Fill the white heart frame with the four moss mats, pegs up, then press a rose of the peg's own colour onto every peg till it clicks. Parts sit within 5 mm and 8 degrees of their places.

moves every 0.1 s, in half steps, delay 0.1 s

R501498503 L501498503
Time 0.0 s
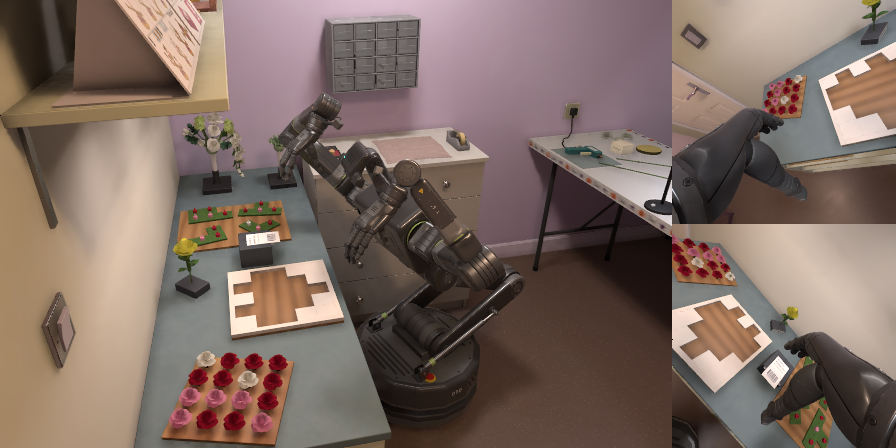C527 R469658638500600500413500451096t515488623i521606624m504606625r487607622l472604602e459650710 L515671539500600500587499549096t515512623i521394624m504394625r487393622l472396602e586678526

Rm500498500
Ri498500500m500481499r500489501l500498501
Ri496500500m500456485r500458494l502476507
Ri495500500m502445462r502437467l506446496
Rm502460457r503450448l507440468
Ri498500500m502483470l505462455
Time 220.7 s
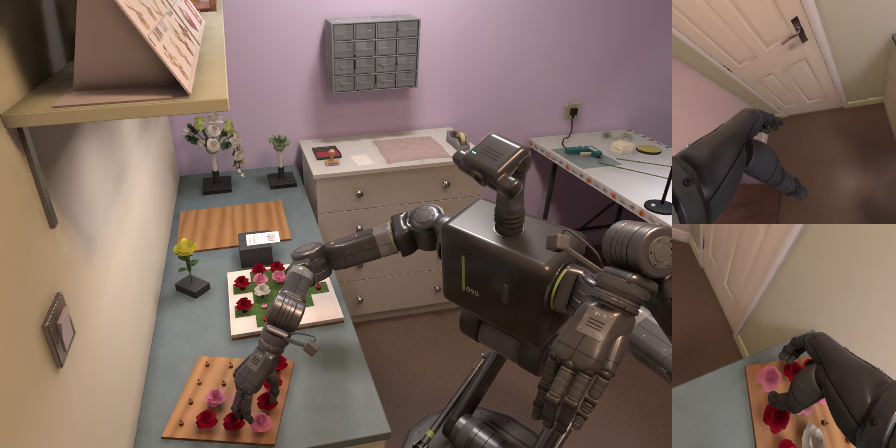C527 R452720455500600500429500429053t515513624i524580625m506581625r490540566l478539559e478687550 L575635382500600500575500567096t515512623i521394624m504394625r487393622l472396602e642646388

R561498501
R572498500
R568498500
R551498502
R528498503
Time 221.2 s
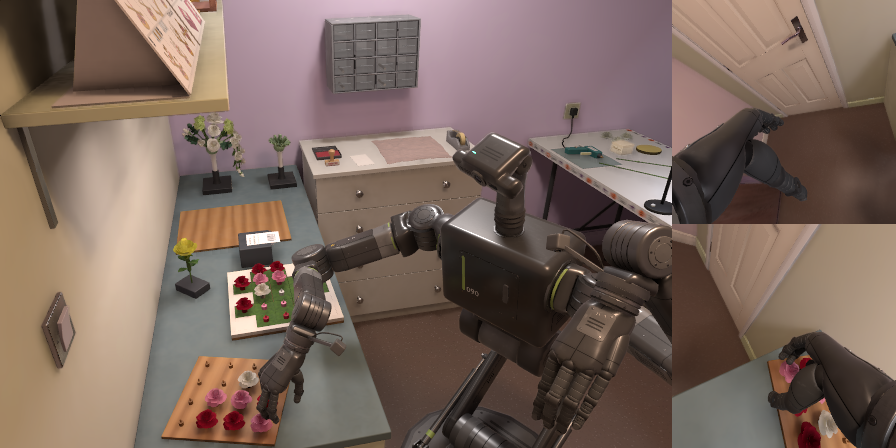C527 R467720455500600500429500429053t515513624i524580625m506581625r490540566l478539559e479689550 L575635382500600500575500567096t515512623i521394624m504394625r487393622l472396602e642646388

hold
hold
hold
R484498500
R465498502
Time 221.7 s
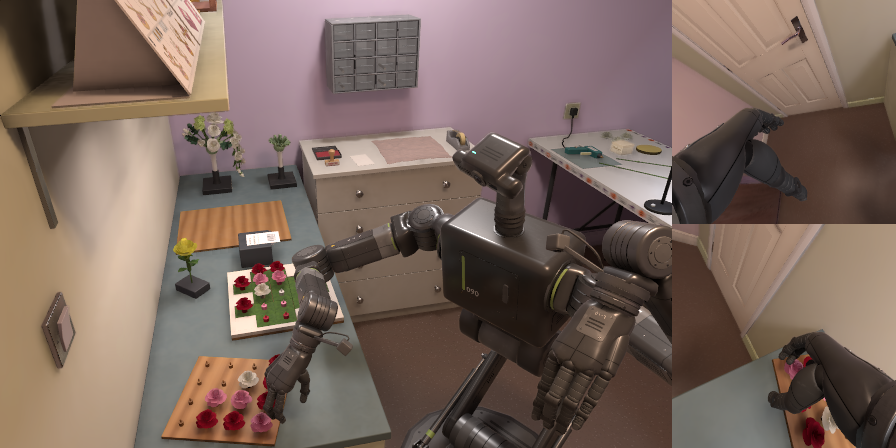C527 R469720455500600500429500429053t515513624i524580625m506581625r490540566l478539559e479689550 L575635382500600500575500567096t515512623i521394624m504394625r487393622l472396602e642646388

R440498502
R427498502
R433498503
R451498503
R474498502
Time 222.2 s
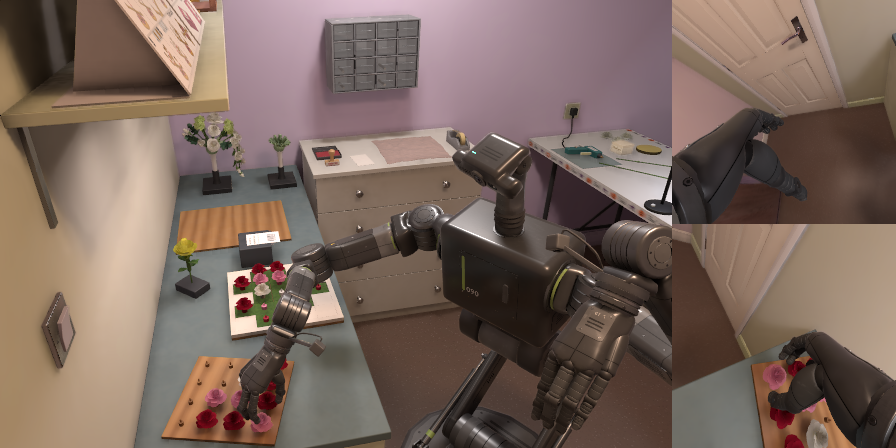C527 R454720455500600500429500429053t515513624i524580625m506581625r490540566l478539559e478688550 L574635382500600500575500567096t515512623i521394624m504394625r487393622l472396602e642646388

hold
hold
hold
hold
R502512501498500499500
R500528500
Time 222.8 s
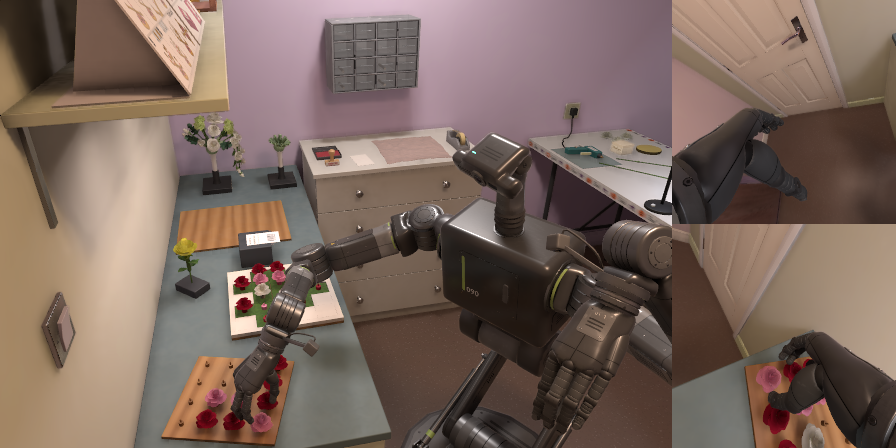C527 R452720455500600500429500429053t515513624i524580625m506581625r490540566l478539559e478687550 L575635382500600500575500567096t515512623i521394624m504394625r487393622l472396602e642646388

R500538500e504510502
R500538500
R501530503
R501522503
R502510501
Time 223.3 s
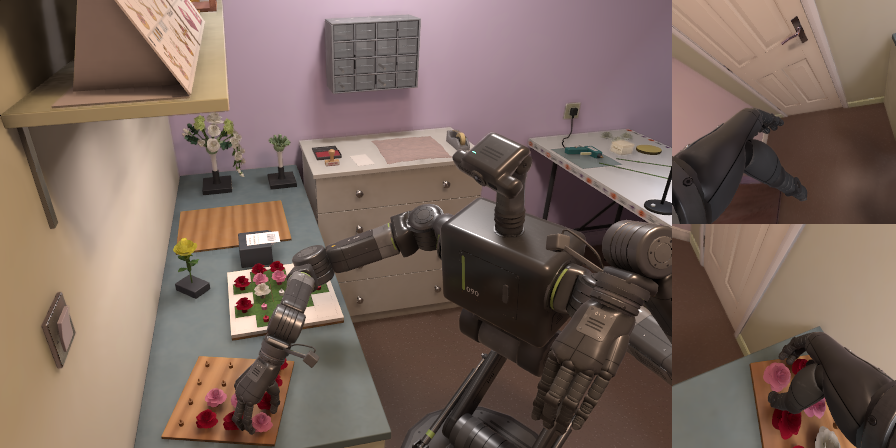C527 R452728455500600500429500429053t515513624i524580625m506581625r490540566l478539559e479690550 L574635382500600500575500567096t515512623i521394624m504394625r487393622l472396602e642646388

hold
hold
Rt500503500i500497500m500498500
Rt500505500i500495500m500495500
Rt500505500i500495500
Rt500504500i500495500m500495500
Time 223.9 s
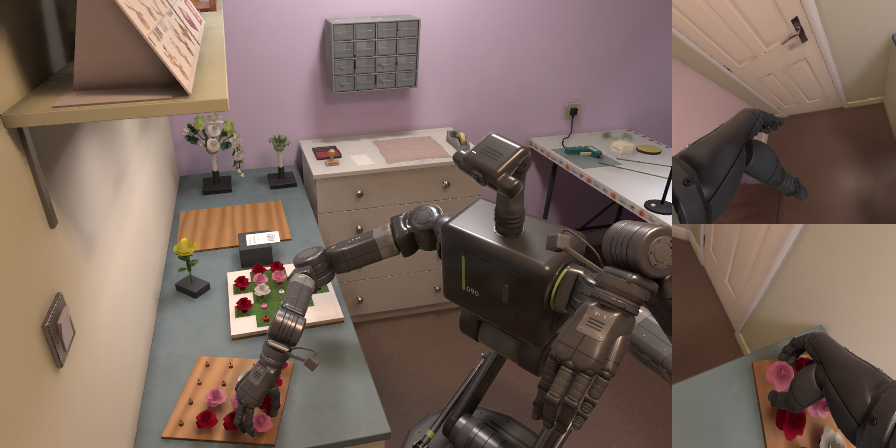C527 R452730454500600500429500429048t515515624i524578625m506579625r490540566l478539559e480691550 L575635382500600500575500567096t515512623i521394624m504394625r487393622l472396602e642646388

Rt500504500i500495500m500495500
Rt500499500i500498500m501500500
Rt501506499i499498499m500498499r500500499
Rt501513498i499495499m500495499r500500497l501501498
Rt502518497i499492499m500492498
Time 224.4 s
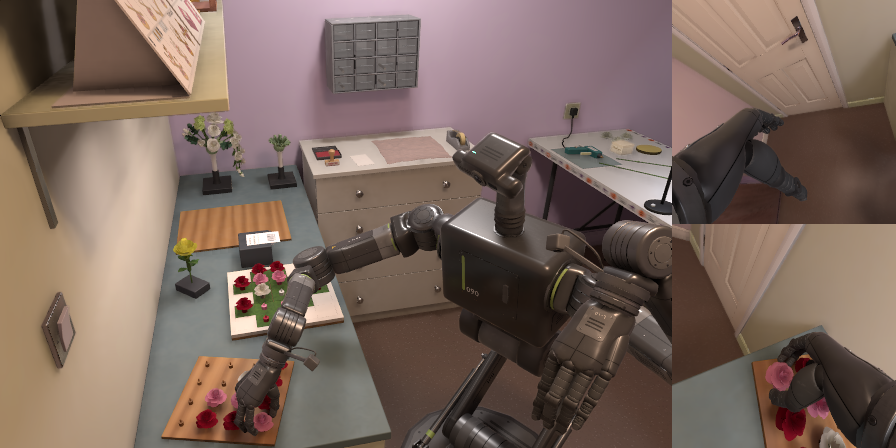C527 R452730454500600500429500429042t515517624i524574625m506575625r490540566l478539559e480691550 L575635382500600500575500567096t515512623i521394624m504394625r487393622l472396602e642646388

Ri499492499r500500497l501501497
Rt501517497i499490499m500491498r500500497
Ri499490498m500490498r500500497l500500498
Rr500500497l500500498
Rr500500497l500500498
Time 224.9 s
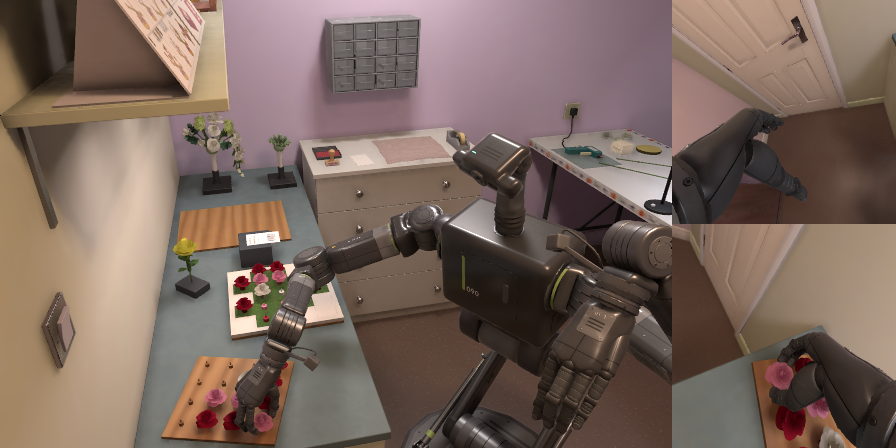C527 R452730454500600500429500429040t515519624i524573626m506574625r490540561l479540555e480691550 L575635382500600500575500567096t515512623i521394624m504394625r487393622l472396602e642646388

hold
Rt501518496r500501497l500501498
hold
hold
R501480503r500501499l500501498
R500456504
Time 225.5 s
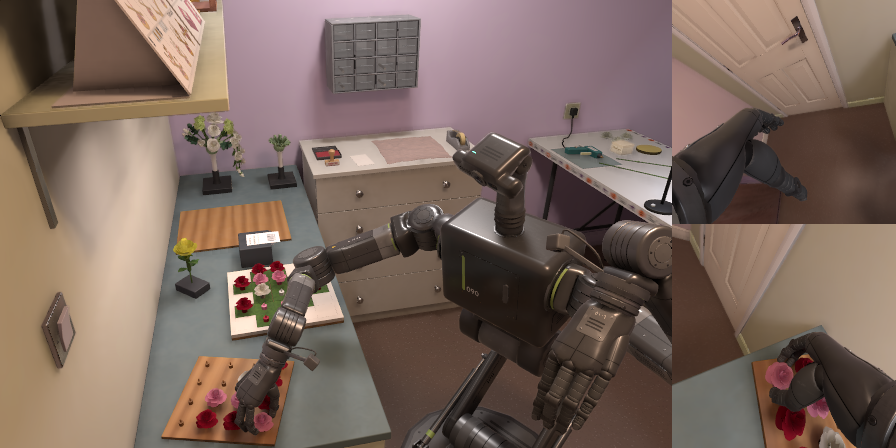C527 R452730454500600500429500429039t515519624i524573625m506574625r490541557l478541552e480691550 L575635382500600500575500567096t515512623i521394624m504394625r487393622l472396602e642646388

R499422511
R498408524500498500500r499502499
R494426558500494500500
R489460596500492500500
R486488620500492500500e508478617
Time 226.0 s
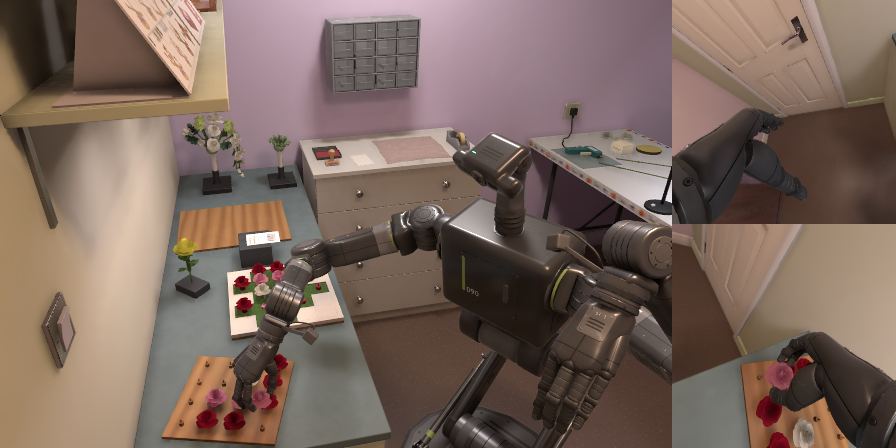C527 R451713459500600499431499428039t515519624i524573625m506574625r490543556l478542550e478685554 L575635382500600500575500567096t515512623i521394624m504394625r487393622l472396602e642646388

R486494624500490500500
R486498624501490498500
R487498622501490498500
R488498620500492500500
R488498620500492500500
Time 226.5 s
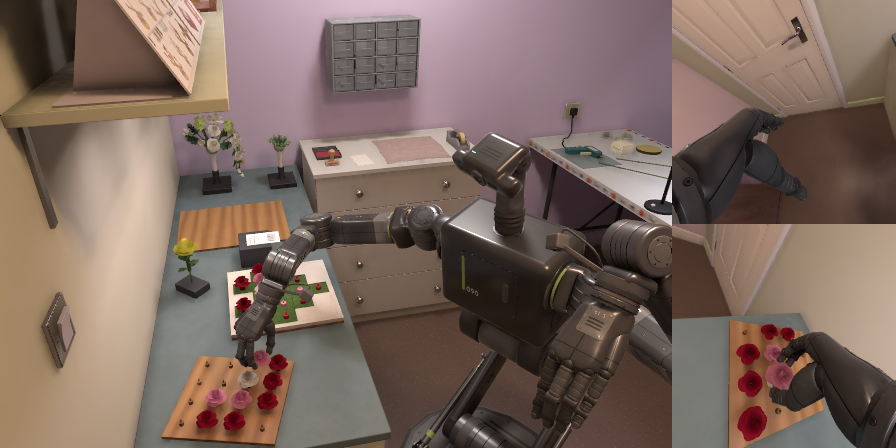C527 R448712490500600500437500423039t515519624i524573625m506574625r490543556l478542550e483678584 L574635382500600500575500567096t515512623i521394624m504394625r487393622l472396602e642646388

R487498622500492500500
R487498622501492498500
R488498620501492498500
R488498620500490500500
R488498620500490500500
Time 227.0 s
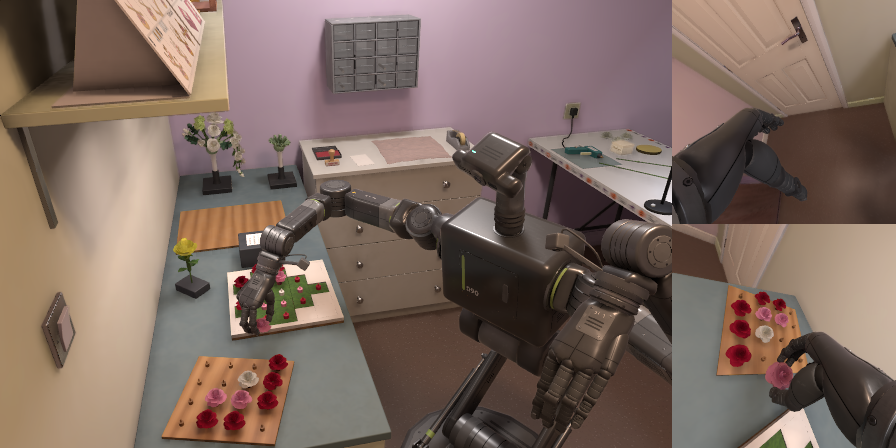C527 R445712520500600500442500418039t515519624i524573625m506574625r490543556l478542550e497664608 L574635382500600500575500567096t515512623i521394624m504394625r487393622l472396602e642646388

R488498620500492500500e560444545
R488498620500492500500
R489500619500490500500
R489514614500490500500
R490530599500492500500
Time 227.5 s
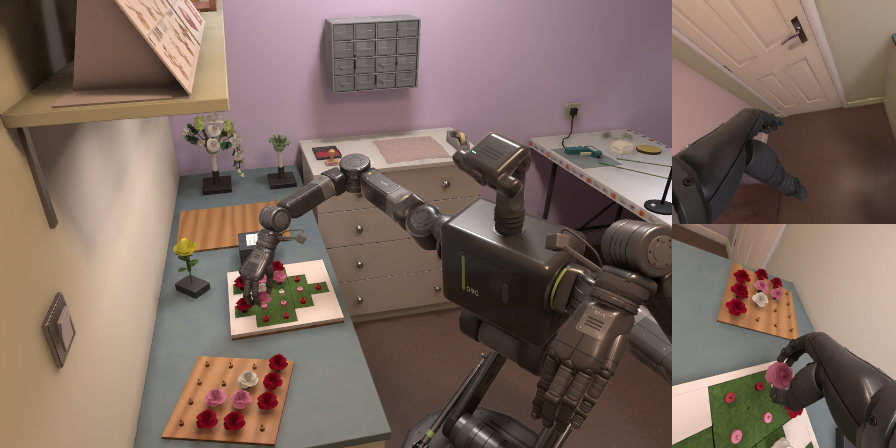C527 R442712550500600499449500414039t515519624i524573625m506574625r490543556l478542550e512650619 L574635382500600500575500567096t515512623i521394624m504394625r487393622l472396602e641646388

R494546562502494501500
R499550527503496499500
R503536504
hold
hold
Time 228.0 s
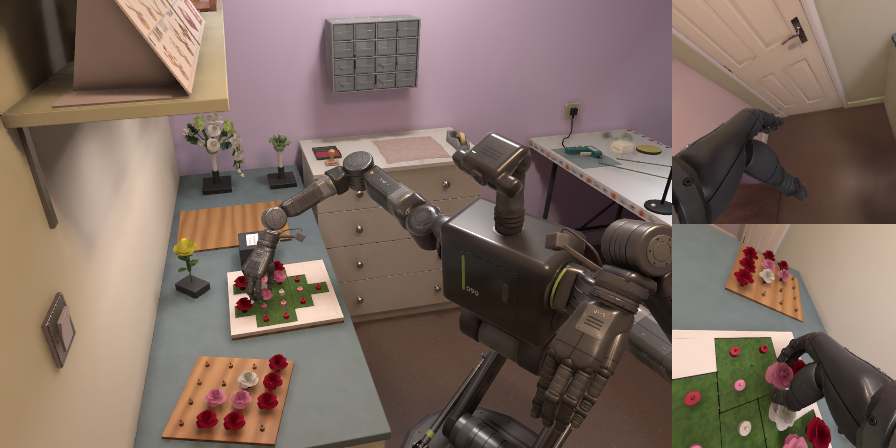C527 R440723565501600500453500412039t515519624i524573625m506574625r490543556l478542550e514650621 L574635383500600500575500567096t515512623i521394624m504394625r487393622l472396602e641646388

hold
hold
R501498498
R502498496
R502498496
hold
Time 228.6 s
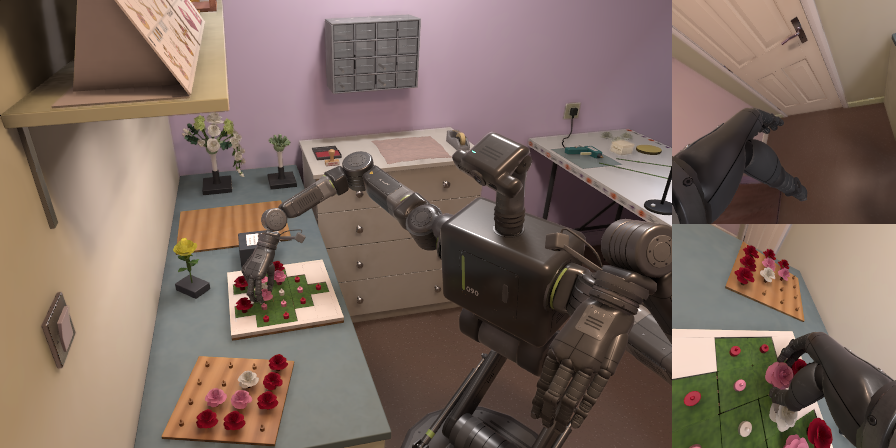C527 R441723564501600500453500412039t515519624i524573625m506574625r490543556l478542550e514650621 L574635383500600500575500567096t515512623i521394624m504394625r487393622l472396602e641646388

hold
R498502495
R496506491501500503500
R497512494
R499514497
R503518499
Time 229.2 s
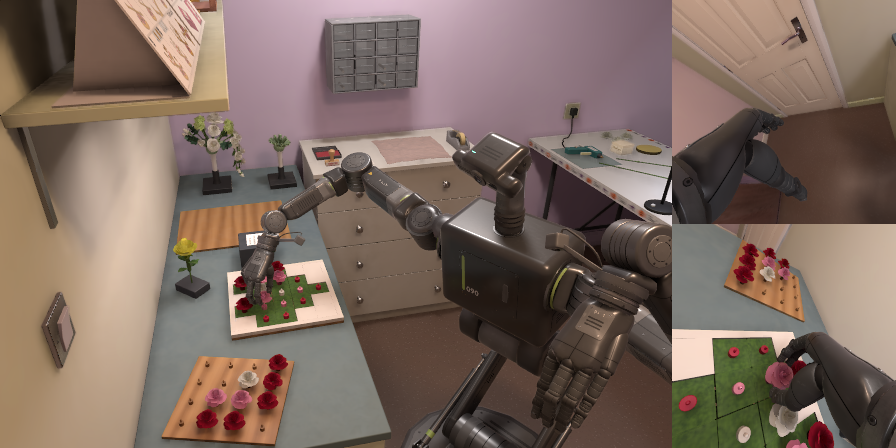C527 R440724563499600500453500412039t515519624i524573625m506574625r490543556l478542550e513651620 L574635383500600500575500567096t515512623i521394624m504394625r487393622l472396602e641646388

R503518499
R500514500
hold
R500504500
hold
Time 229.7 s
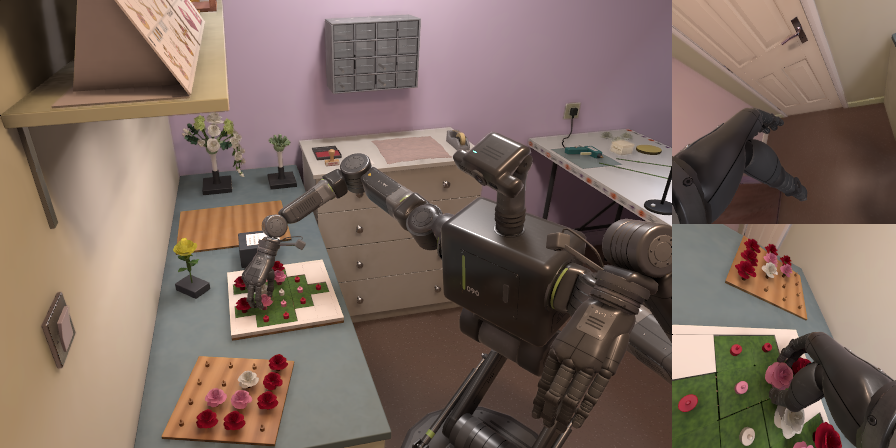C527 R440727563499600500453500412040t515518624i524572625m506573625r490543556l478542550e512651620 L575635382500600500575500567096t515512623i521394624m504394625r487393622l472396602e641646388

hold
R500502500t500509499i499496500m500496499
R500498500t500499500i500499500m500499500
R500492500i500501500m500501500
R500486500t500499500m500501500
Ri500501500
Ri500501500m500501500
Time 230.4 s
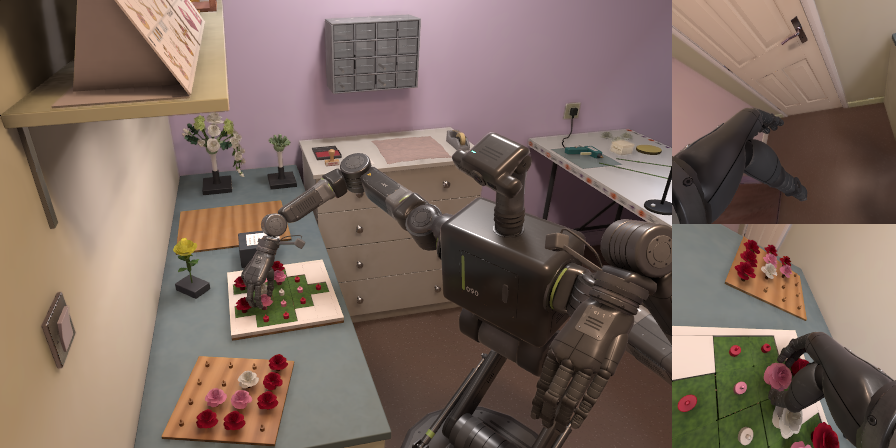C527 R440726563500600501453500412043t515516624i524573625m506574625r490543556l478542550e513651620 L574635382500600500575500567096t515512623i521394624m504394625r487393622l472396602e641646388

Rt500502500i500502500r500499502l500499501
Rt500506500i499495500m500495500r500497511l501497509
hold
Rt500505500m500495500r500499507
Rt500505499m500497499
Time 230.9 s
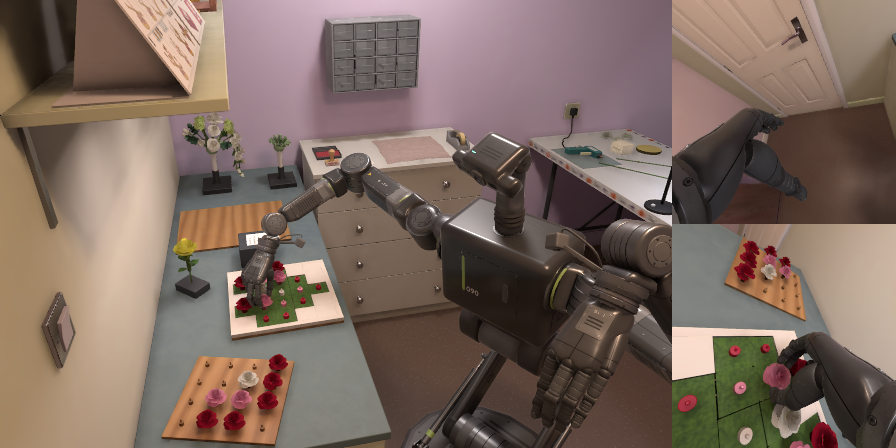C527 R440726563499600500453500412037t515519625i524571626m506572626r490540565l479539559e513651620 L574635383500600500575500567096t515512623i521394624m504394625r487393622l472396602e641646388

Rt501517496i499492498m500492497r500500498l500500499
Rt502528492i499487496m499487495r500500497l501500497
Rt502531490i498485495m499485494
Rt502531490i498485496m499483494r500500497l501501497
R500502500r500500497
R500512500l500500498
R500522500t503531490r500500497l500500498
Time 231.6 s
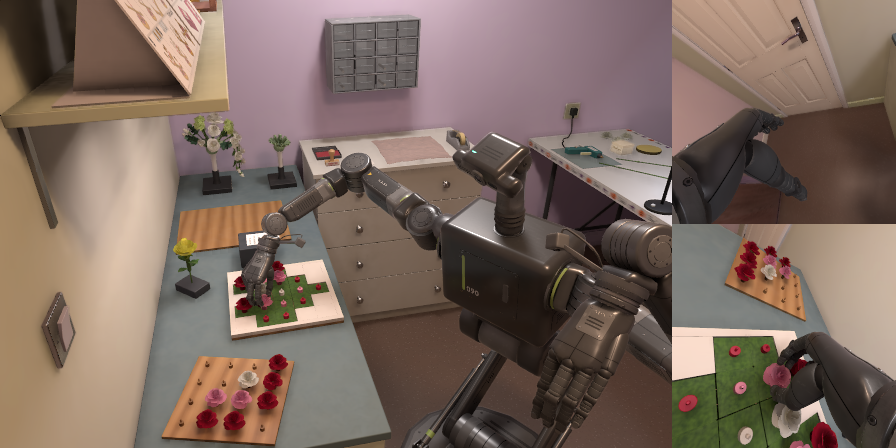C527 R440726563499600500453500412033t515522624i524569625m506571625r490540562l479540555e513651620 L575635383500600500575500567096t515512623i521394624m504394625r487393622l472396602e641646388

R500530500
R500534500m500484494r500501497l500501498
R500534500
hold
Ri498486496r500501498l500501499
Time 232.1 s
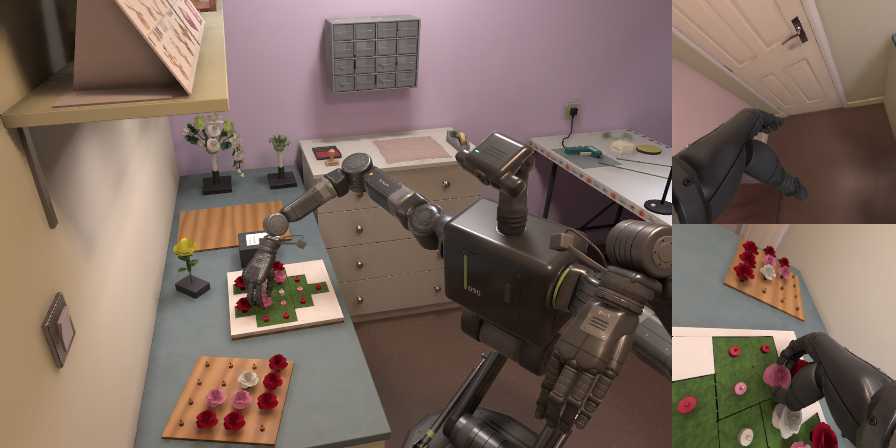C527 R440726563498600500452499412033t515521624i524568625m506571625r490541558l479540553e513651620 L576635382500600500575500567096t515512623i521394624m504394625r487393622l472396602e642646388

hold
R502532501t503530491m500485495r500501499l500501499
R502522501t503527493i499489497m500487496r500502499
R502510501t502525494i499490498m500488497
R500500500t502523495i499491498m500489497
R500490500t502521495
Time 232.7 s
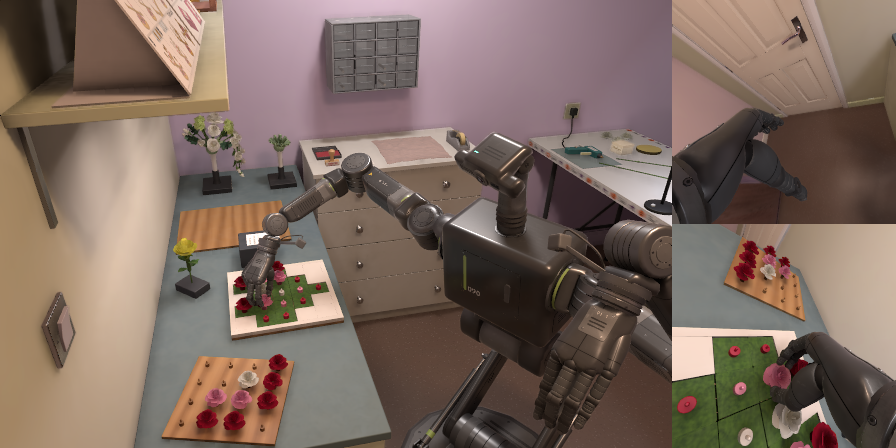C527 R440726563499600500452500412033t515521624i524568625m506571625r490543556l478542551e513651620 L575635382500600500575500567096t515512623i521394624m504394625r487393622l472396602e641646388

R500490500
Rt501519496i498491498m500490497
R503496499t500513497i499494498m500493497
R503496499t500507499i499496499m501495498r500499501l501499501
Rt500506499i499497499m501496498r500499503l501499502
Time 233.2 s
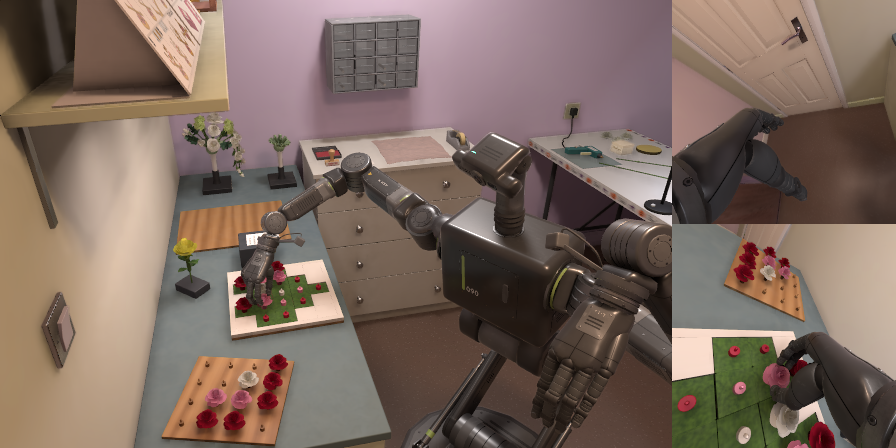C527 R440725563499600500453500412033t515522624i524569625m506570626r490543556l478542551e513651620 L574635383500600500575500567096t515512623i521394624m504394625r487393622l472396602e641646388

Rr500499504l501499503
Rt500507499m500496499r500499503l500499503
R502504501
R500508500t500505499i500498499m500497499
Rt500502500i500499500m500499500l500500499
